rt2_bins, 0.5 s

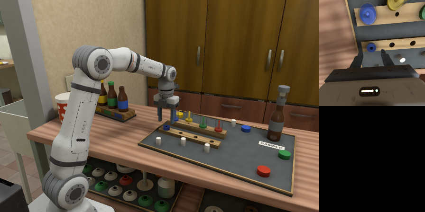R 542 -155 1205, -3 -1 -100, -13 -99 1, 54. Base. Camera -334 -500 1662, 85 37 -38, 39 -92 -1

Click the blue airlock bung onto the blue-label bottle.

0 130 128 105 128 128 128 130 128 128 128
